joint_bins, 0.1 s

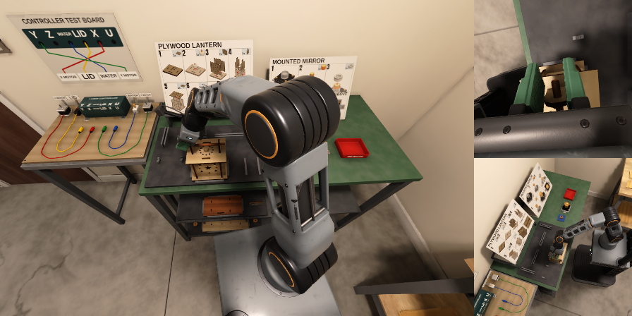R joints -22 18 106 36 46 -83, 474 253 189, 7 49 -87, 99 -14 0, 26. Torso joints 520. Camera 12 152 679, 59 -12 -80, -20 -98 0

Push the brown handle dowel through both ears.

128 126 126 126 130 131 70 128
